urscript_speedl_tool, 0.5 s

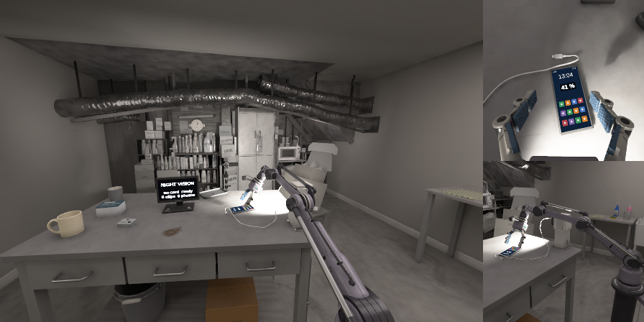R 12 412 920, -56 82 -11, -18 0 98, 94. Camera 465, 0 17 99, 100 0 0

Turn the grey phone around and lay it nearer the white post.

speedl(in_tool([-0.023, 0.019, 0.058, 0.02, 0.00, -0.03]), a=5)
rq_move(30)
